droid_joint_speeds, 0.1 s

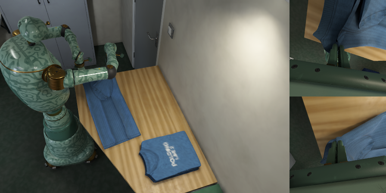R joints 82 20 -90 79 111 -101 108, 511 -91 171, 0 1 -100, -31 -95 0, 3. L joints 81 10 -99 116 106 -104 124, 288 -17 166, 0 0 -100, -28 -96 0, 4. Torso joints 418. Base. Camera -192 -1177 1381, 46 45 -77, 74 -67 5

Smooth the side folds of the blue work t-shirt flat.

[-0.08, -0.03, -0.01, -0.09, -0.04, 0.05, -0.07, 0.95, 0.29, -0.06, -0.32, -0.07, -0.04, 0.53, -0.21, 1.00, 0.103, 0.000, 0.000, 0.00]
